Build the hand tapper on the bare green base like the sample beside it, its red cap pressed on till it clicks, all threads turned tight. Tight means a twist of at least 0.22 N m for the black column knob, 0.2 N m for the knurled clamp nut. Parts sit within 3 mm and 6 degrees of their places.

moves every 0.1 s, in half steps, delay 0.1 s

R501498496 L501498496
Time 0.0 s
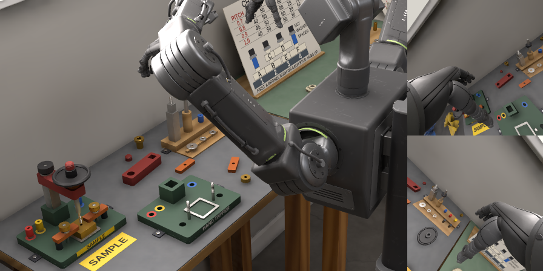C529 R532664694500600500418500557081t513490603i518589604m503590605r489590602l476588586e624635668 L468658607500600500582500443081t513510603i518411604m503410605r489410602l476412586e484613516

R501494496 L501494496
R500482497e497484500 L500484497e499484502
R501466498e497466500 L500466497e499468502
R501448498e498450499 L500448497e499452502
R502434497e497440498 L502434497e502444501
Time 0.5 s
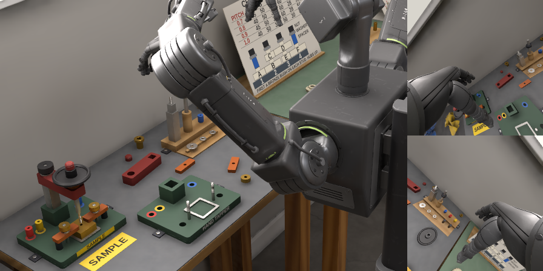C529 R532662694500600500418500557081t513490603i518589604m503590605r489590602l476588586e624634668 L468656607500600500582500443081t513510603i518411604m503410605r489410602l476412586e484611516

R501432496e497438498 L502434497e500444500
R501434496e497438498 L502436497e500444500
R501440496e497442500 L501442496e499446502
R500444497e499444502 L500444497e499446502
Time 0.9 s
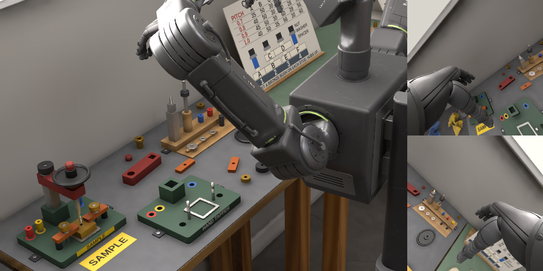C529 R532652694500600500418500557081t513490603i518589604m503590605r489590602l476588586e623624667 L468646607500600500582500443081t513510603i518411604m503410605r489410602l476412586e484603516

R500444497e499446502 L500446497e499444502
R501444496e499444502 L500444497e499444502
R502442497e500442500 L501444496e499444502
R502448497e502446501 L501450496e497444500
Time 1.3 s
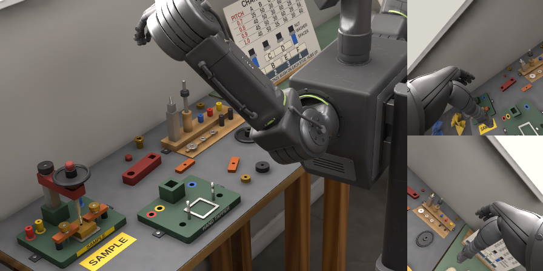C529 R532643694500600500418500557081t513490603i518589604m503590605r489590602l476588586e623615667 L468637607500600500582500443081t513510603i518411604m503410605r489410602l476412586e484594516

R501462496e500454503 L501462496e497452500
hold
hold
R501496498
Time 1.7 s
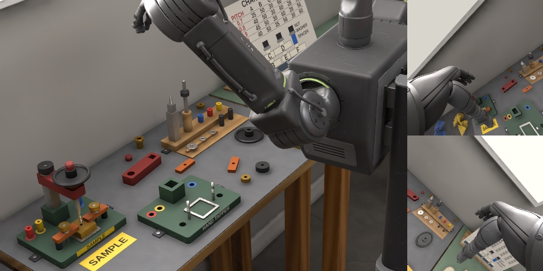C529 R532636694500600500418500557081t513490603i518589604m503590605r489590602l476588586e624608668 L468631606500600500582500443081t513510603i518411604m503410605r489410602l476412586e484586516

hold
hold
hold
L502498497
B494498507
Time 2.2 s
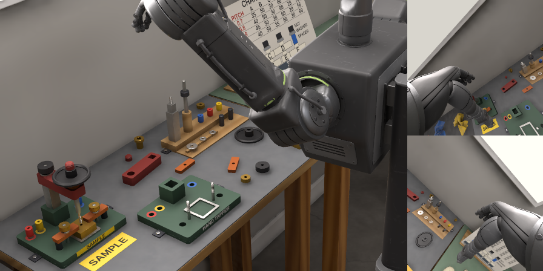C529 R532636694500600500418500557081t513490603i518589604m503590605r489590602l476588586e624608668 L468630607500600500582500443081t513510603i518411604m503410605r489410602l476412586e484585516

B483493522
B468487540
B457482555
B449479564
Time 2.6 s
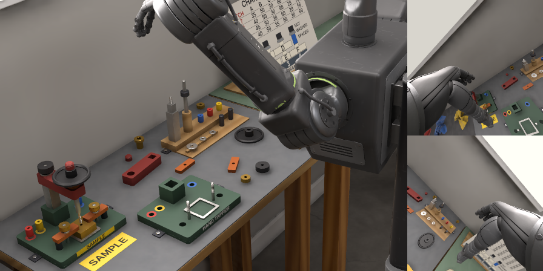C529 R529636691501600499415501553081t513490603i518589604m503590605r489590602l476588586e624608669 L470631600501600499585499447081t513510603i518411604m503410605r489410602l476412586e493585509

B446478568
B448479565
B456481557
B467486543
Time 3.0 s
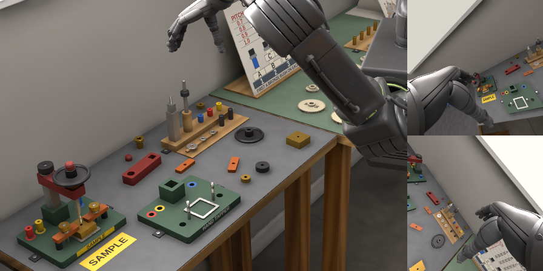C529 R531635674500600500407500536081t513490603i518589604m503590605r489590602l476588586e625608671 L490630574500600500593500464081t513510603i518411604m503410605r489410602l476412586e526585491

B480492526
hold
hold
hold
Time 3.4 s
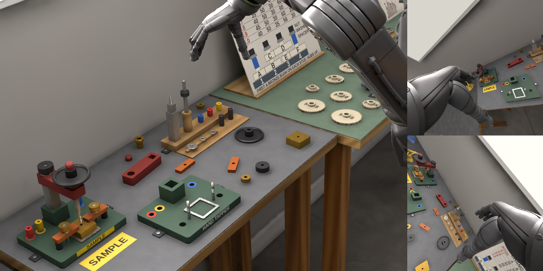C529 R531636669500600500404500528081t513490603i518589604m503590605r489590602l476588586e625608673 L499630565500600500596500472081t513510603i518411604m503410605r489410602l476412586e541586485

hold
hold
hold
hold
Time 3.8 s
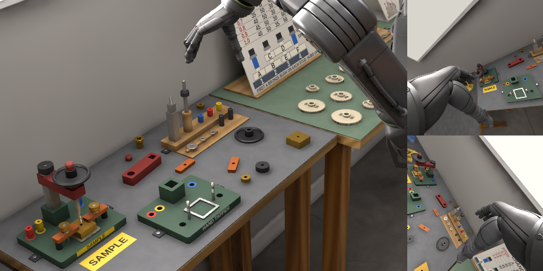C529 R529636669501600500404501528081t513490603i518589604m503590605r489590602l476588586e625608673 L497630565501600500596499472081t513510603i518411604m503410605r489410602l476412586e541585485

hold
hold
hold
hold
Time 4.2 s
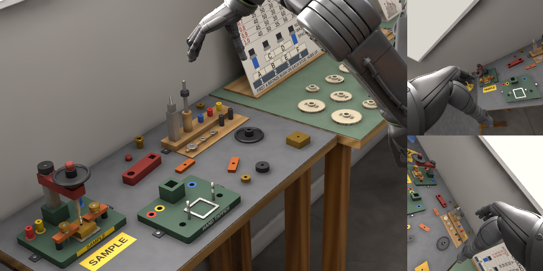C529 R529636669500600500404500528081t513490603i518589604m503590605r489590602l476588586e625608673 L497630565500600500596500472081t513510603i518411604m503410605r489410602l476412586e541585485

hold
hold
hold
hold
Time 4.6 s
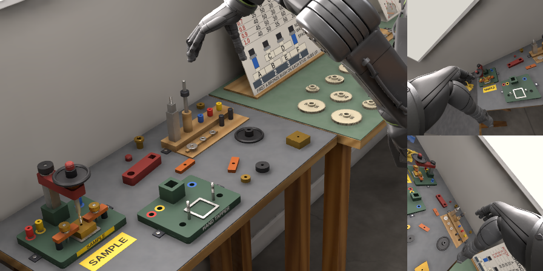C529 R529636669500600500404500528081t513490603i518589604m503590605r489590602l476588586e625608673 L498630565500600500596500472081t513510603i518411604m503410605r489410602l476412586e541585485

hold
hold
hold
hold
Ri501500500r500487501l500496502
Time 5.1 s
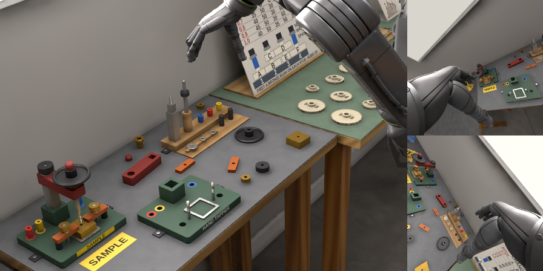C529 R529636669500600500404500528081t513490603i518589604m503590605r489590602l476588586e625608673 L497630565500600500596500472081t513510603i518411604m503410605r489410602l476412586e541585485

Ri502500500m501500500r500463494l502476506
Rm502500500r502448471l505451493
Rr502460456l506451469
Rr502484464l504473462
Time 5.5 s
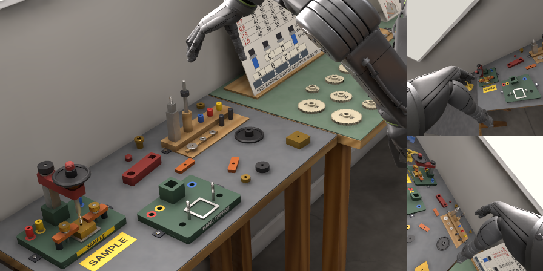C529 R529636669500600500404500528081t513490603i520589604m505590605r490541585l479548587e625608673 L497630565500600500596500472081t513510603i518411604m503410605r489410602l476412586e541585485

Rr501497484l501494472
Rl500500491
Rr500500496l500500496
R500506500500498500500
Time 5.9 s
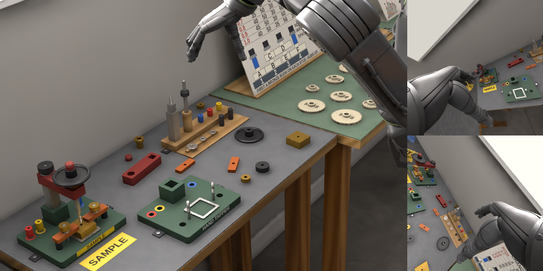C529 R529636669500600500404500528081t513489603i520589604m505590605r492533559l482532552e625608673 L497630565500600500596500472081t513510603i518411604m503410605r489410602l476412586e541585485

R500528507500494500500l500501498
R497566518500486497500e492550527
R498612529498476496500e491588541
R500658536498468496500e495626549
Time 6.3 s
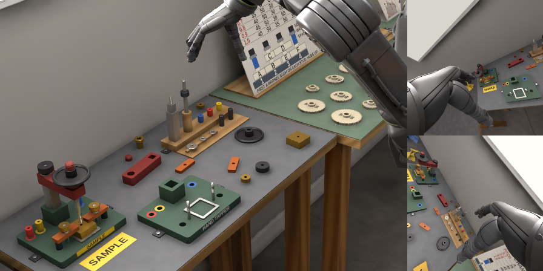C529 R529641670501600500403501524081t513489603i520589604m505590605r492534555l482533550e625610675 L497630565500600500596500472081t513510603i518411604m503410605r489410602l476412586e541585485

R509698534498462496500e506662548
R522726524498460499500e520686536
R538740509497460500500e536694515
R553740493499462502500e554690491
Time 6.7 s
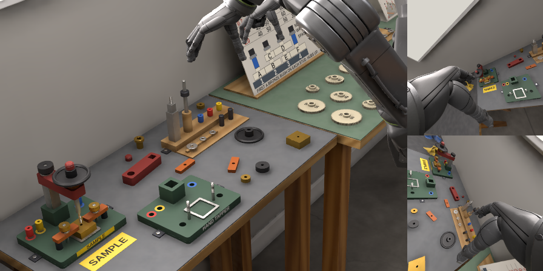C529 R530673676503600498400503503081t513489603i520589604m505590605r492534555l482533550e625633682 L497630565500600500596500472081t513510603i518411604m503410605r489410602l476412586e541585485

R564724479502468504500e564678469
R570696468502474504500e568656454
R565660464504480505500e563624447
R554618468502486504500e552590452
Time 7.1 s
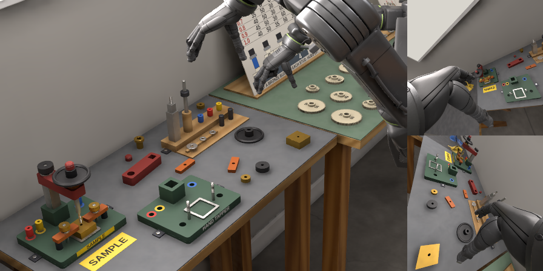C529 R539708673502600499401501486081t513489603i520589604m505590605r492534555l482533550e634663679 L497630565500600500596500472081t513510603i518411604m503410605r489410602l476412586e541585484

R537574478
R521538486502496501500
hold
hold
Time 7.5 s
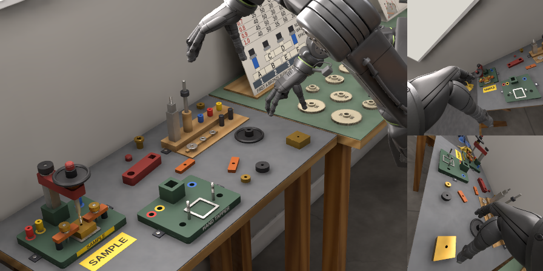C529 R545720670500600500402500481081t513489603i520589604m505590605r492534555l482533550e641675673 L497630565500600500596500472081t513510603i518411604m503410605r489410602l476412586e541585485

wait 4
R502496497
hold
R504496495
R502496497
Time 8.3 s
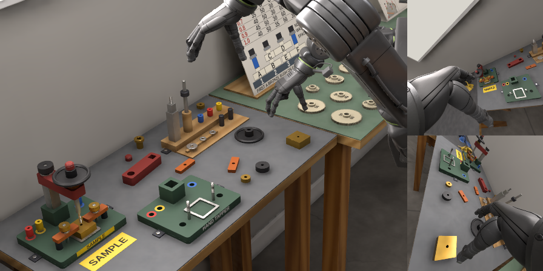C529 R545720670500600500402500481081t513489603i520589604m505590605r492534555l482533550e642675672 L497630565500600500596500472081t513510603i518411604m503410605r489410602l476412586e541585485

hold
hold
R502498497500498500500i500499500 L500500493
R505502496500490500500t500506501i500492501m500494500 L496500469
R510506497500482500500t500511501m500488500 L492500438
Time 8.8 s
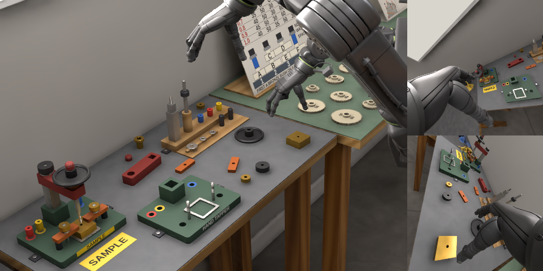C529 R545720670500600500402500481081t513489603i520588604m505590605r492534555l482533550e642675672 L497630565500600500596500472081t513510603i518411604m503410605r489410602l476412586e541585485

R514512498500470500500t500508501i500493501m500489500 L486498399
R517514498500462500500t500505500i500495500m500495500 L481498370e519546393
R520516497500458500500t500504500i500498500 L478500355e525556385
R520518497500456500500t500516501i500493501m500494500r500500498l500500499 L477500349e529566386
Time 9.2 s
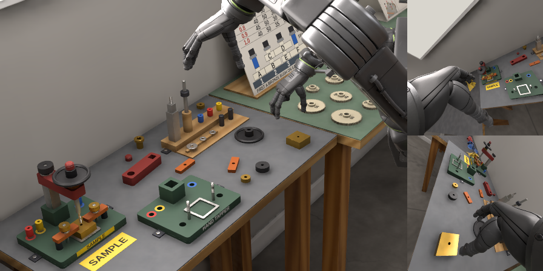C529 R547722670500600500405500468067t513499605i520579606m505578605r492534555l482533550e642674673 L495630553500600500596500472081t513510603i518411604m503410605r489410602l476412586e542590473

R520520500500454500500t500503500i500499500m500499500r500499500l501500500 L477500349e530574392
R519520502500454500500t500498500r500500501 L477500352
R517520501500456500500m500502500r500500501l500500501 L478500357e520594412
R514522498500462500500 L480500369e516590427
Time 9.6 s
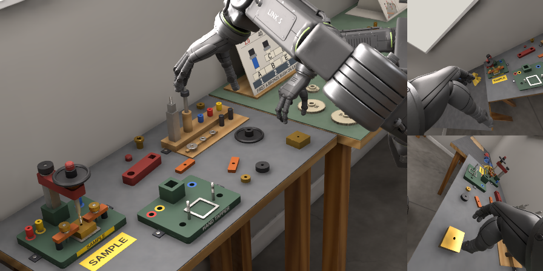C529 R550725670500600500416500446058t513505605i520576606m505576605r492533555l483533550e640674673 L491630529500600501596500472081t513510603i518411604m503410605r489410602l476412586e547601455

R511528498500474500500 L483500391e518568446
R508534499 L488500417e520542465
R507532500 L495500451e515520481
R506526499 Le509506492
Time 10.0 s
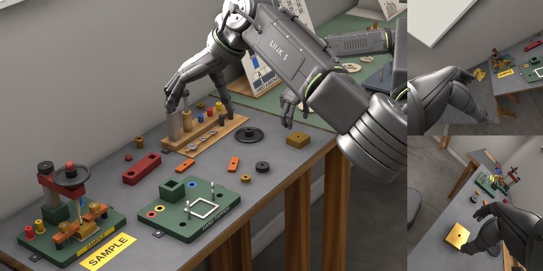C529 R551729670500600500427500432062t513503605i520577605m505577605r492534556l482533550e638675674 L488630511500600501596500472081t513510603i518411604m503410605r489410602l476412586e550613445

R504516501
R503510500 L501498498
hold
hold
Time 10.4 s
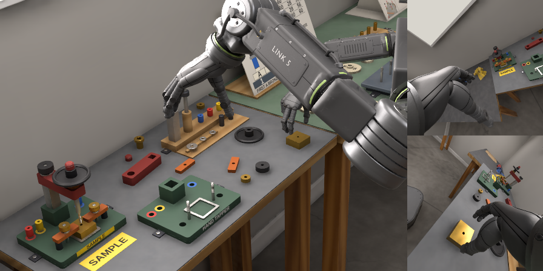C529 R552733670500600500427500432062t513502605i520577605m505577605r492534556l482533550e638676673 L488630508500600500596500472081t513510603i518411604m503410605r489410602l476412586e551614444

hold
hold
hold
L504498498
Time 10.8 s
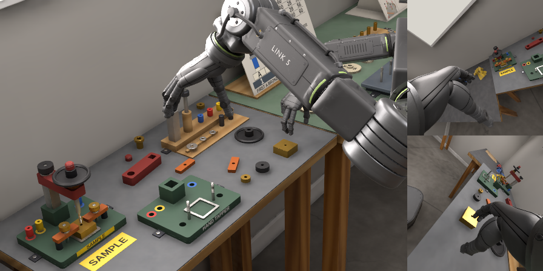C529 R552733670500600500427500432062t513502605i520577605m505577605r492534556l482533550e638676673 L488630508500600500596500472081t513510603i518411604m503410605r489410602l476412586e551614444

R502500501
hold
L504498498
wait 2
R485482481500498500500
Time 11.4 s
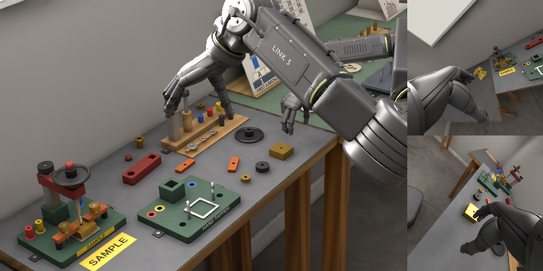C529 R552733670500600500427500432062t513502605i520577605m505577605r492534556l482533550e638676673 L488630508500600500596500472081t513510603i518411604m503410605r489410602l476412586e551614444

R466468462500494500500
R443466436502490501500
R430478424502486501500
R436498429
